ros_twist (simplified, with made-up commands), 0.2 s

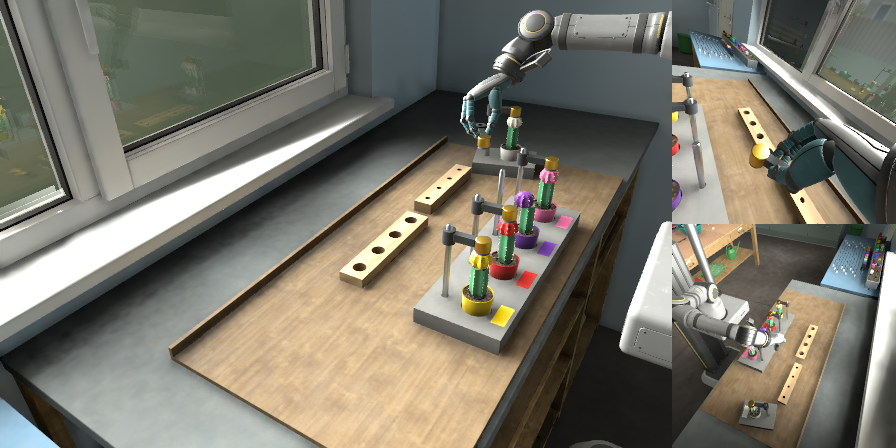R 511 -98 205, -21 34 -92, 84 54 0, 7, tips 13 29 104, 20 48 105, 6 48 105. Base. Camera 149 877 615, 51 -69 -52, -82 -57 -5

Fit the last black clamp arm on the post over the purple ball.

twist: {linear: {x: -0.074, y: 0.060, z: 0.016}, angular: {x: -0.01, y: 0.01, z: 0.74}}
gripper: {position: 0.000}
thumb: {thumb_x: 0.000, thumb_y: 0.000, thumb_z: 0.000}
index: {index_x: 0.000, index_y: 0.000, index_z: 0.000}
middle: {middle_x: 0.000, middle_y: 0.000, middle_z: 0.000}
cmd_vel: {linear: {x: 0.000, y: 0.000}, angular: {z: 0.00}}
